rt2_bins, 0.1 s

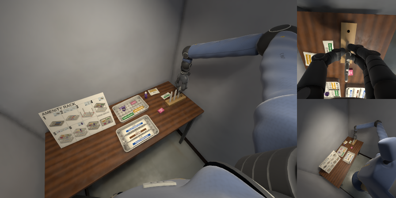R 822 -523 151, 1 0 -100, -97 -26 -1, 4, tips 0 -14 176, 15 11 178, -15 14 178. Base. Head -15 47. Camera 135 -30 863, 66 -18 -73, -27 -96 0

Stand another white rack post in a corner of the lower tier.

0 131 134 139 126 122 128 254 128 128 128 128 128 128 128 128 128 128 128 128 128 128
